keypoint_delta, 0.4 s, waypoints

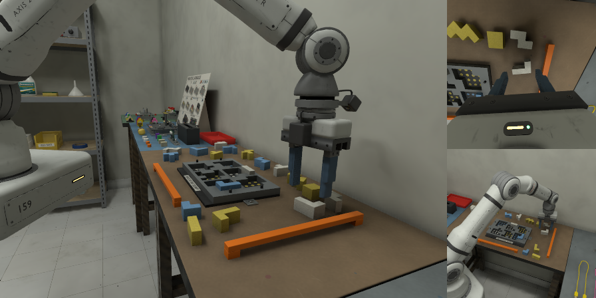R 158 164 445, 1 100 0, 52 -1 -85, 59. Camera 221, 0 22 98, 100 -2 0

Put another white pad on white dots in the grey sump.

R500518500
